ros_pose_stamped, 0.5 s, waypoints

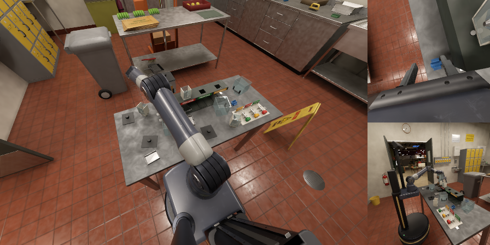R 719 33 120, 6 -48 -87, -100 -3 -6, 62. Base. Head -24 56. Camera 7 126 751, 51 -22 -83, -40 -92 0
pose: {position: {x: 0.7185, y: 0.0335, z: 0.1196}, orientation: {x: 0.688, y: -0.681, z: 0.199, w: 0.154}}
gripper: {position: 0.0617}
base: {forward: 0.0000, left: 0.0000, turn_left: 0.000}
head: {pan: -0.411, tilt: 0.981}

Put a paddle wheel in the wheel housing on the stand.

pose: {position: {x: 0.7089, y: 0.0384, z: 0.0549}, orientation: {x: 0.694, y: -0.673, z: 0.186, w: 0.178}}
base: {forward: -0.0001, left: 0.0000, turn_left: 0.000}
